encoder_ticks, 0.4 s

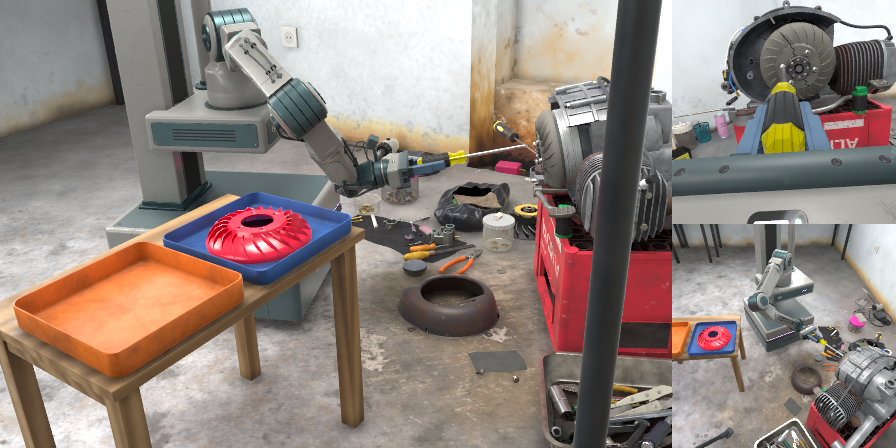R joints 52 100 33 119 -58 -91 -48, 551 1 371, 98 12 18, 13 -99 -3, 31. Torso joints 123. Base. Camera 746 -1589 952, -25 87 -42, 97 25 -6
2638,3186,2426,3397,1386,1014,1504,31,123,0,0,2048

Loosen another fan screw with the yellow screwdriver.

2738,3258,2486,3395,1319,1127,2093,21,123,0,0,2048
